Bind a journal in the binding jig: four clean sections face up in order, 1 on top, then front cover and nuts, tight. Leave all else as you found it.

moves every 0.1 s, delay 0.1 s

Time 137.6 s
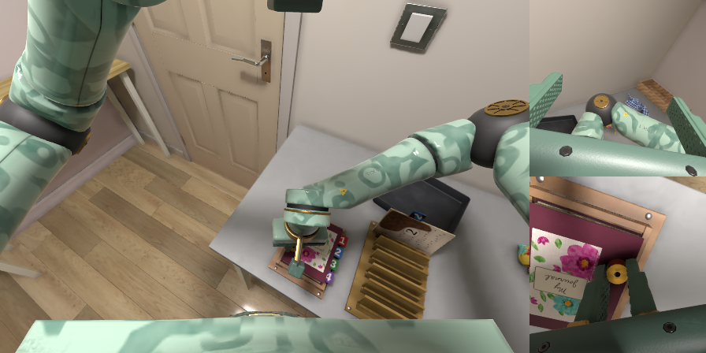C554 R520639296500600500400500507019e585554308 L534509310599508514516476404110e426552311 E500554

R502501500499558499500
R502501500499559499500
R502501500499558499500
R502501500499558499500
R502501500499558499500e507525487
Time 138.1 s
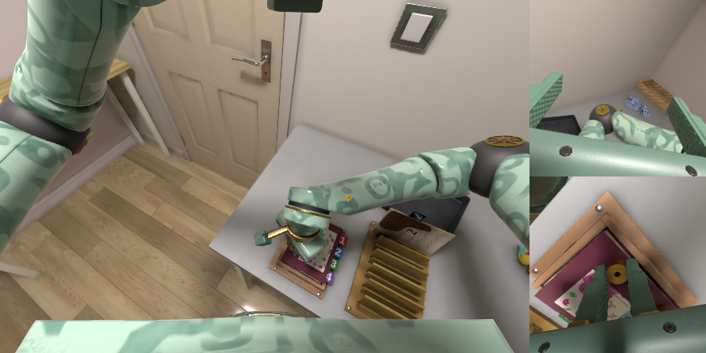C554 R520639296500600500456500590019e590565303 L534509310599508514516476404110e426552311 E500554

R502501500499557499500e505520489
R501501500500558500500e502510494
R501501501499559499500e500501499
R500501501499558499500e499499501
R500501501499558499500e500501500
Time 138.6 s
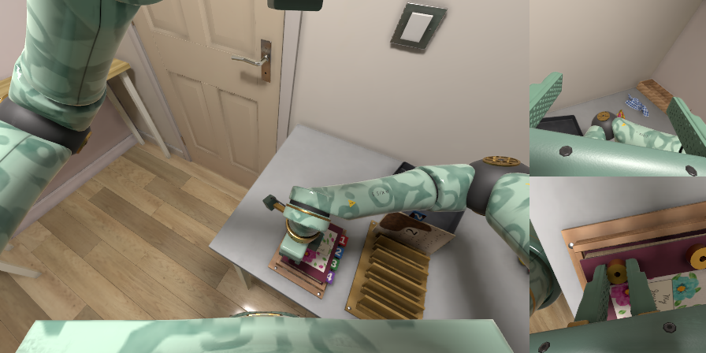C554 R520639295500600500555500584019e592572299 L534508310599508514516476404110e426551311 E500554

R500501501499558500500e500502499
R500501501499558500500e500500500
R500501501499558499500e500501499
R500501501499558499500e500502499
R500501501500558499500e500501500
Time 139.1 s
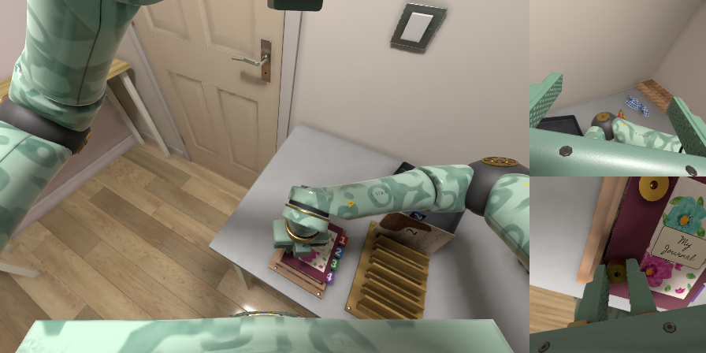C554 R520639295500600500600500495019e592573299 L534508310599508514516476404110e426551311 E500554

R500501502500557499500e500499501
R501501502499554499500e500501500
R501501502500536499500
R501501501500515500500
hold
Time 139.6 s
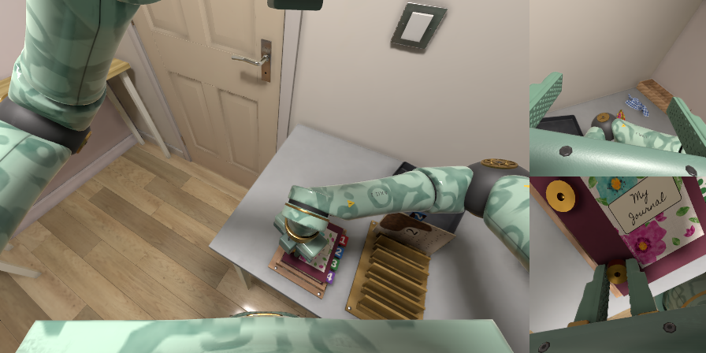C554 R520639295500600500565500424019e592573299 L534508310599508515516476404110e426551311 E500554

hold
R501501501500500499517
hold
hold
hold
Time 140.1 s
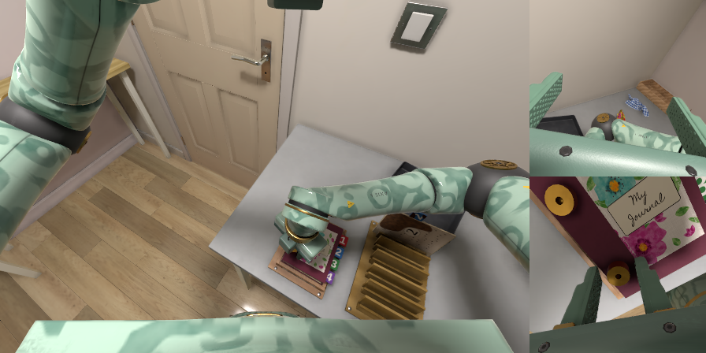C554 R520639295500600500564500423036e592574298 L534508310599508514516476404110e426551311 E500554

R500499500500496500500
R500499500500477500500
R500499500500456501500
R499499499500444501500e494476513
R499499499500443500500
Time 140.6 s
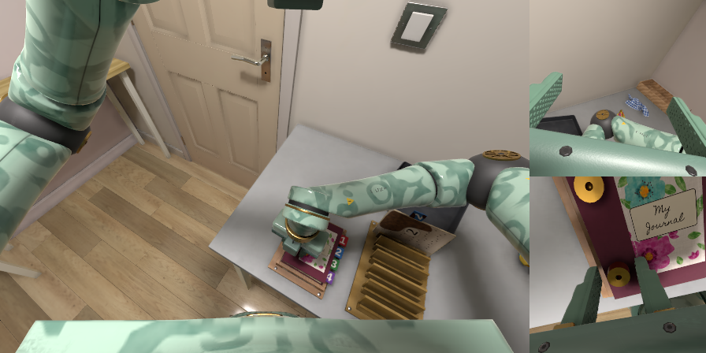C554 R520639295500600500590500456036e591570300 L534508310599508515516476404110e426551311 E500554

R499499499500443500500
R500500499500443500500
R500499500500442501500
R500499500500443501500
R499499499500443500500e487477509
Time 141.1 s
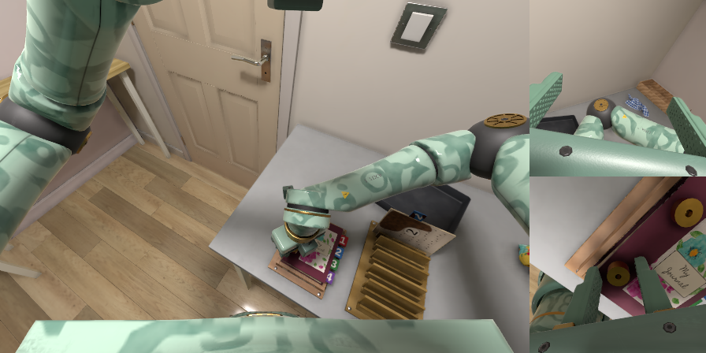C554 R520639295500600500583500556036e587558307 L534508310599508514516476404110e426551311 E500554

R499499499500443500500
R499499500500443500500
R500500499500443501500e485476507
R500499499500443501500
R499499499500442500500
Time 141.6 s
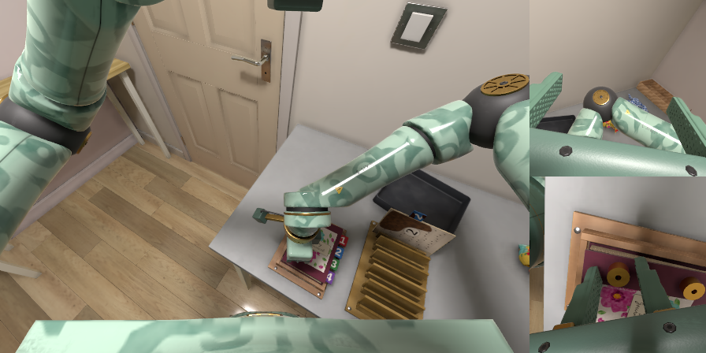C554 R520639295500600500495500600036e580546311 L534508310599508514516476404110e426551311 E500554

R499499500500443500500
R500499500500443500500
R500499500500443501500e487485501
R500499499500442500500e494495500
R500499499500443500500e498499500
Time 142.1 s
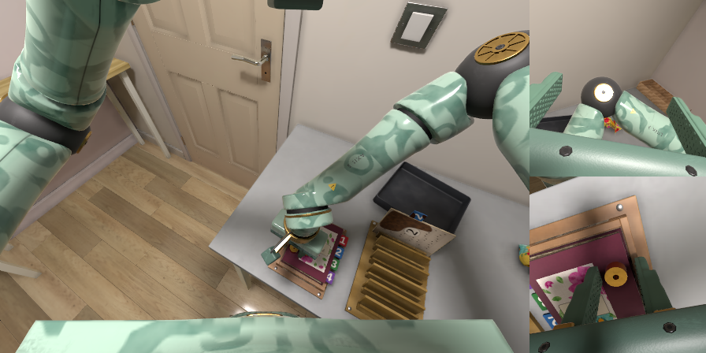C554 R520639295500600500411500545036e571535313 L534508310599508514516476404110e426551311 E500554

R500500499500444500500e496498500
R500500500500443500500e497499500
R499499500500442500500e498499500
R500499499500442501500e500498500
R500499499500443501500e502499500
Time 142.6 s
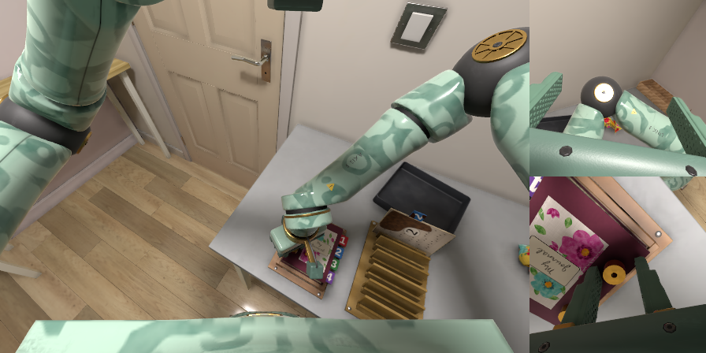C554 R520639295500600500415500447036e570535313 L534508310599508514516476404110e426551311 E500554

R500500500500442500500e494495500
R500500500501447500500
R500499499501465500500
R500499499
R500500500500498500500
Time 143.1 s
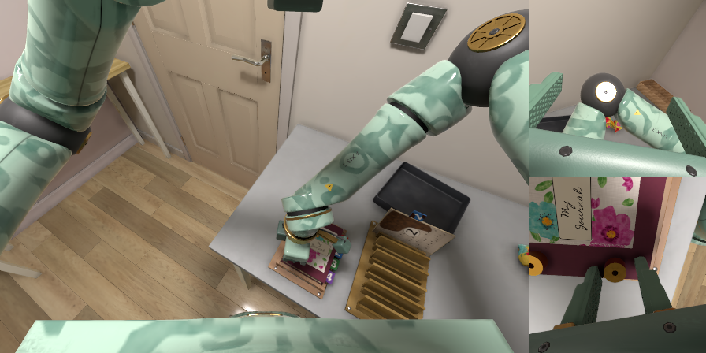C554 R520639295500600500482500402036e566531313 L534508310599508514516476404110e426551311 E500554

R500500500500500500464
hold
hold
hold
R500499499500504500500
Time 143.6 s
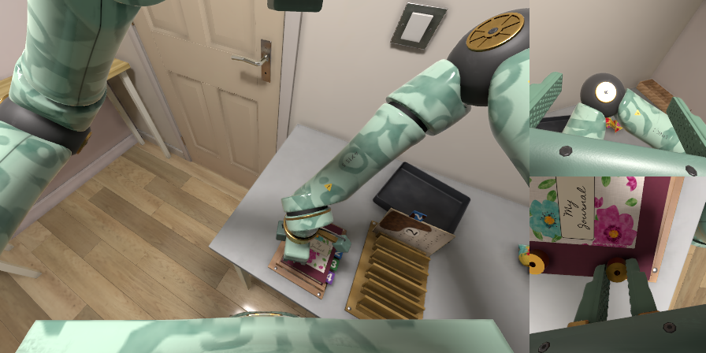C554 R520639295500600500483500402019e566531313 L534508310599508514516476404110e426551311 E500554

R500499499500524500500
R500500499499545500500
R500500499499555500500
R500500499499557500500
R500500499499558500500
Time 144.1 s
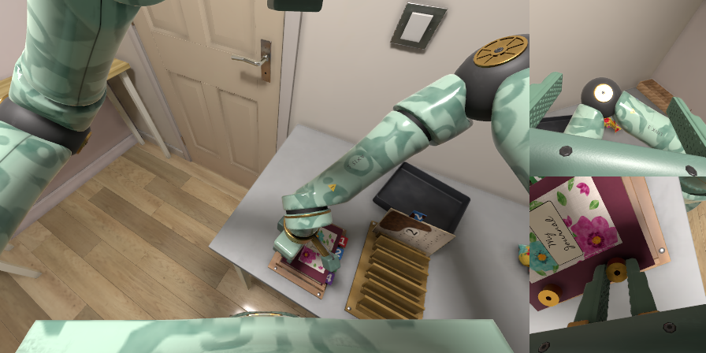C554 R520639295500600500428500431019e571536312 L534508310599508514516476404110e426551311 E500554

R500500499499557500500
R500500498499558500500e519527494
R499500498500558500500
R499500498500558500500
R499500498499558500500
